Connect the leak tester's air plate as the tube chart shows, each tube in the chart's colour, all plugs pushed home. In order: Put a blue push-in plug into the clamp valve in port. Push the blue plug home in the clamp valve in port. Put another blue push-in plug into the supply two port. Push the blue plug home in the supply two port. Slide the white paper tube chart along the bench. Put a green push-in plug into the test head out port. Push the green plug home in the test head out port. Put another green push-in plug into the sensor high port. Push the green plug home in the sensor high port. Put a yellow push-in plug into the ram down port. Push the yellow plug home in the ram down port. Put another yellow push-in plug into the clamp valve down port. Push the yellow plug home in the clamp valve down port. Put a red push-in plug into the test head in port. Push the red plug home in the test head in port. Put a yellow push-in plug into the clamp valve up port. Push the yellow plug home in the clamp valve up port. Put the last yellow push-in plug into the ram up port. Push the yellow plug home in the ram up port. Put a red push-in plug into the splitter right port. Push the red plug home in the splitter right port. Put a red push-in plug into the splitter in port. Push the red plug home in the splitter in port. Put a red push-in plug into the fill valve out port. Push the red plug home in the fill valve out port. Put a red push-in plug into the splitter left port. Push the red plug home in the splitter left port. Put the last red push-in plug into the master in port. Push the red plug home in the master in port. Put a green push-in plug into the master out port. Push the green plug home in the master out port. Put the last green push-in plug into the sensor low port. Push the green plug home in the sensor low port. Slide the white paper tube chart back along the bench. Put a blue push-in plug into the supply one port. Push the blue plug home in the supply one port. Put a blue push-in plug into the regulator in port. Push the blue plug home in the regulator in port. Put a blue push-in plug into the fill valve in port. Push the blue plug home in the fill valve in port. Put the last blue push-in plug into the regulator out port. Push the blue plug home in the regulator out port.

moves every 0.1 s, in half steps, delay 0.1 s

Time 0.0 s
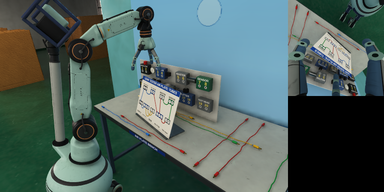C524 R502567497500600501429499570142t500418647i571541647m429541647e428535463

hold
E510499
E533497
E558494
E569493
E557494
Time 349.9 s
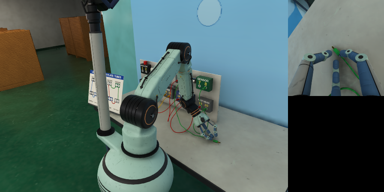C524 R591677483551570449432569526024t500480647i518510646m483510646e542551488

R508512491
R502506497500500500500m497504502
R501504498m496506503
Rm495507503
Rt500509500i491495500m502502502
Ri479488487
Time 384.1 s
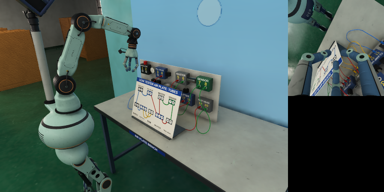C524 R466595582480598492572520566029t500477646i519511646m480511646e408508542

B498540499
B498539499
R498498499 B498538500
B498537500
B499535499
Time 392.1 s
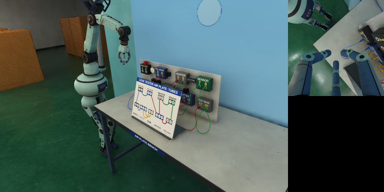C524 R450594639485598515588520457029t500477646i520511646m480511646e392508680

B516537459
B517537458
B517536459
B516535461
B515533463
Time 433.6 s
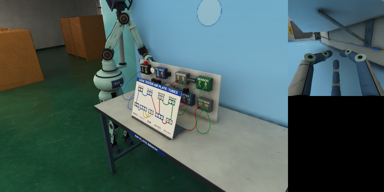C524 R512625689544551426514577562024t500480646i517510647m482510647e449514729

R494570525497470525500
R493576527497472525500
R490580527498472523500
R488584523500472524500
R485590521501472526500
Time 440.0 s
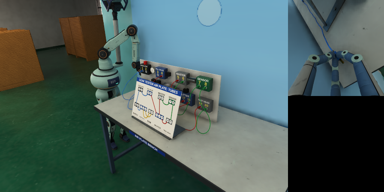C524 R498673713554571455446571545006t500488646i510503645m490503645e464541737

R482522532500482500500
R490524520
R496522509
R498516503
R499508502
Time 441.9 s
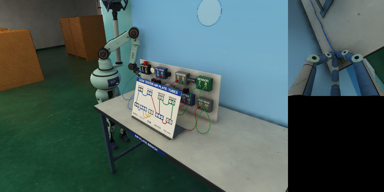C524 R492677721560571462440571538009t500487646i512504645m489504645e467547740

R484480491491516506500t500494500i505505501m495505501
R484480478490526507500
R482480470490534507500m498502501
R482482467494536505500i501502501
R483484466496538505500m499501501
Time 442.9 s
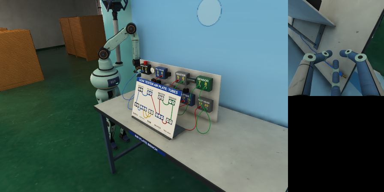C524 R482669707524571434464569562024t500480646i517510647m482510647e461537744

R488492476504538495500
R489492477504538495500
R491492479504538495500
R491494479504538495500
R492496480504536495500
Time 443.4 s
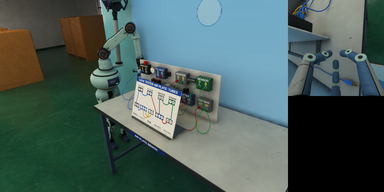C524 R479666701503573432491568573024t500480646i517510647m482510647e459535740

R493496483503538492500
R494494484503538492500
R496494485502538494500
R498496486504538495500
R499498487505536494500
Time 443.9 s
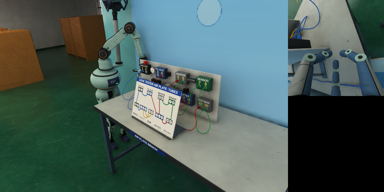C524 R477665697484576437522565573024t500480646i517510647m482510647e459535735

R498498489503536492500
R500498490502538494500
R501496491502538494500
R503498492504538495500
R506498495504536495500
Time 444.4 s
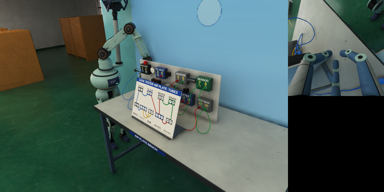C524 R476665695468579448550561562024t500480646i517510647m482510647e459536730

R506498495502536497500
R510498497502538497500
R511500498505538496500
R513500499505538496500
R514500501506538499500
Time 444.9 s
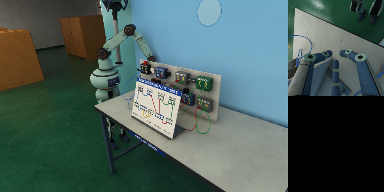C524 R478664694455582464570557543024t500480646i517510647m482510647e460539724

R516500502506538499500
R519502504507538500500
R521502505507538500500
R524502508509536501500
R526502511510536503500
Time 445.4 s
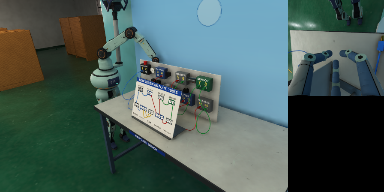C524 R483665696446583487581555519024t500480646i517510647m482510647e462545718

R529502514510536503500
R534502515512536504500
R540504516514536505500
R542506520515534506500
R549508525517534507500
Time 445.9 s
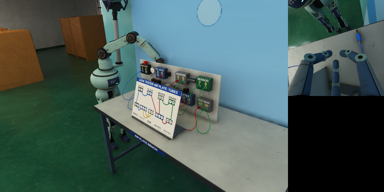C524 R493665701443581515582558497024t500480646i517510647m482510647e466555713

R552510527519532508500
R547510527520526507500
R540512524518522506500
R523510516515516503500
R509508509509510501500
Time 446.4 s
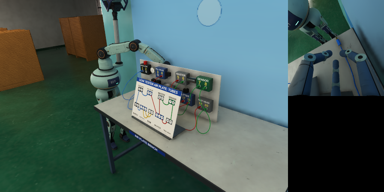C524 R504667708444573540576564488024t500480646i517510647m482510647e470573709

R503504502504506501500
hold
hold
hold
R482518514500510500500
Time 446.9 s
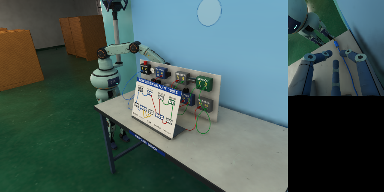C524 R505668709446571546575565487024t500480646i517510647m482510647e470577707

R466536527500520500500
R458542531501524498500
R458542531501524498500
R467534525500516500500
R479526519500510500500
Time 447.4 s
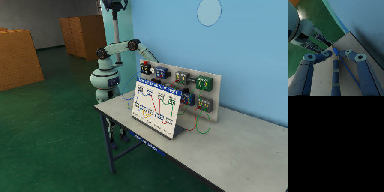C524 R496678717455570555571565474024t500480646i517510647m482510647e468571705

R490514510m500501500
Rm497505502
hold
Rm495508503
Rt500508500i491495500m502502502
Ri479488487
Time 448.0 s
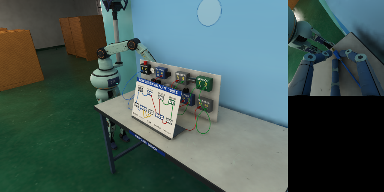C524 R494679718457571556571565472020t500480646i517510647m486505645e468570705

Ri478488486m518493490
Ri479489485m522491485
Rt500501500i479492484
Rt500502500i477494484m521495487
Rt500504499
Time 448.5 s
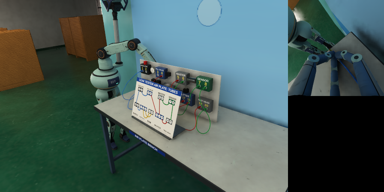C524 R494680719457571556570565472006t500487647i509500643m489500643e468570705

Rt500506498
Rt500507498
Rt500507497
hold
hold
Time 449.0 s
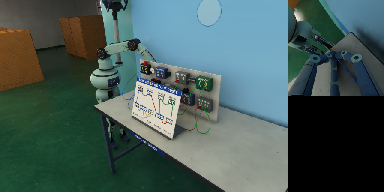C524 R494680719457571556571565472005t500488647i508502643m488500644e468570705

R500490500
R500480500
R500466500
R500462500
R500474500
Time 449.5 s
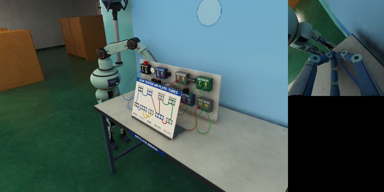C524 R494676719457571556571565472005t500489647i508502643m488500644e467567705

hold
hold
hold
R500514500
R500530500
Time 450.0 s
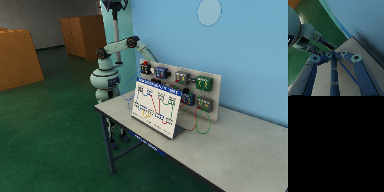C524 R494673719457571556571565472005t500489647i508502643m488500644e466564706

R500534500
R502528501
R500516500
hold
hold
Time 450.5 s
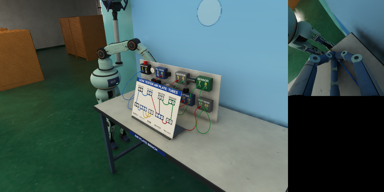C524 R494679719457570556570565473005t500489647i508502643m488500644e468570705

hold
R500478503498500499500
R500454503
R498430506498500496500
R497416510496500495500
R498402513496500495500
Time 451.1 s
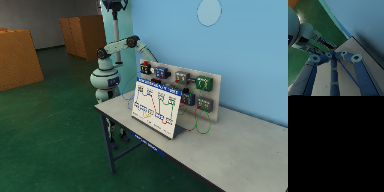C524 R494673719457571555571564472005t500489647i508502643m488500644e466561706

R498392516497500493500
R497390518496500492500
R496392519496500492500
R495394521497500490500
R496394519495500489500
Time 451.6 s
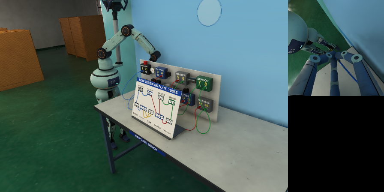C524 R494645723463577552576558469005t500489647i508502643m488500644e455537713

R497390518495500487500
R494390518493502485500
R494390515493502485500
R495390514493502483500
R495392511493502483500
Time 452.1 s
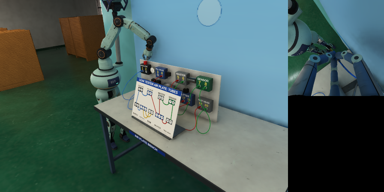C524 R493616728474584548582546465005t500489647i508502643m488500644e437516722

R493392507491504481500
R493390503491506479500
R490390500491506479500
R486392495491508479500
R484390491492510477500
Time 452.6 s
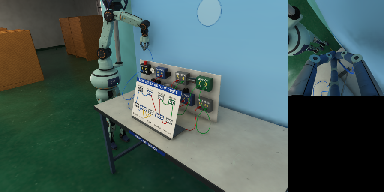C524 R492586730492591542587527459005t500489647i508502643m488500644e415504730

R479394485492512477500
R475396480491514479500
R469402471490520480500
R464406462490522480500
R455414450490526483500
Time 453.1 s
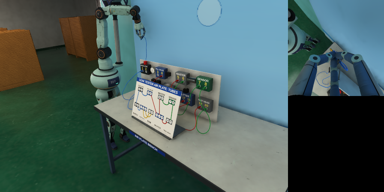C524 R486555725518593532584502446005t500489647i508502643m488500644e394499737

R448426443491532486500
R447442437492534487500
R445456436494536491500
R445468433496538495500
R445476433497538498500
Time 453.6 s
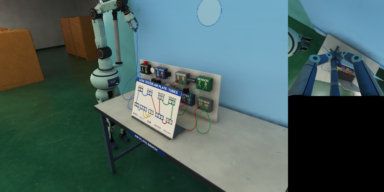C524 R474537710537591518567488426005t500489647i508502643m488500644e379498746

R446484431498538499500
R446490434500538500500
R447496433502540501500
R447502433502540501500
R450506432503538502500
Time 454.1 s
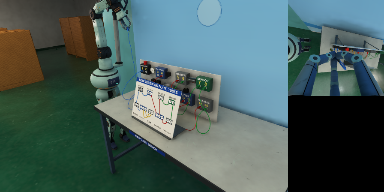C524 R458532689543590502533486406005t500489647i508502643m488500644e378499753

R449510431506538502500
R449516431509538501500
R450520429509538501500
R451524431510536500500
R453528429513536499500
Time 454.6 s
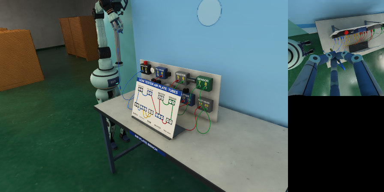C524 R444534670542591493498493400005t500489647i508502643m488500644e384498752

R454534427516536499500
R455540426516534499500
R457546427517532497500
R458552428519532494500
R462562423522532494500
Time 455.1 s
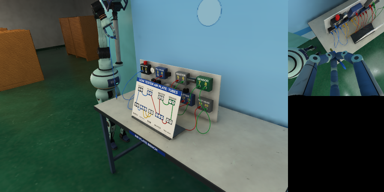C524 R432544650541591494467508406005t500489647i508502643m488500644e389498740

R467568422522528494500
R476572424521526491500
R485576425523524489500
R499578426520520490500
R514580426520518490500
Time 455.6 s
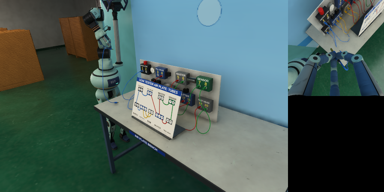C524 R424563630548588502446531422004t500490646i508503643m488499644e390502716

R531574429515514489500
R548566433511508488500
R566560439509504487500
R580554444508502489500
R589546451505502489500
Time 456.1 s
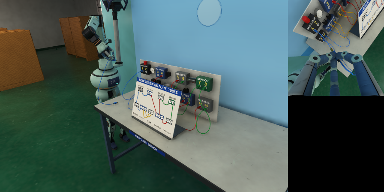C524 R434582611557581509442548434004t500490646i508503643m488499644e392514691

R594540459503500490500
R596538466501498488500
R600538471501496488500
R602540475501496491500
R600542481501496491500
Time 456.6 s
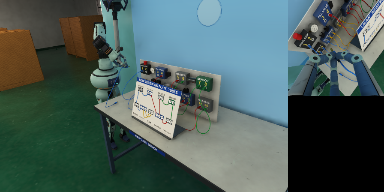C524 R460594601564575514448556436004t500490646i508503643m488499644e402529676

R601546489501494491500
R600548495500494493500
R598548504500494493500
R597550513502492494500
R591548524502490497500
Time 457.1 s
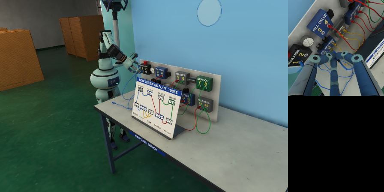C524 R486606599568571519455561435004t500490646i508503643m488499644e414545667

R585544532504490498500
R567534533504492498500
R548524532504494498500
R528514523501496498500
R513508512
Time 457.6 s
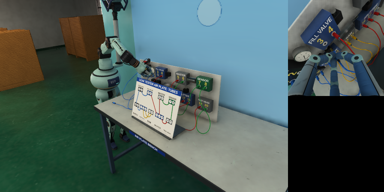C524 R506617607567569527461564434004t500490646i508503643m488499644e425557666

R505502504
R502500501
hold
R500500500
hold
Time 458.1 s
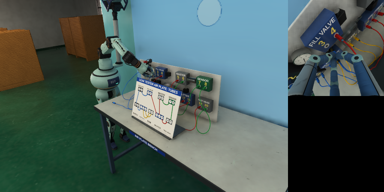C524 R508618609567569528462564433004t500490646i508503643m488499644e426557666

hold
hold
hold
R506498502499490502500
R510498503496480505500
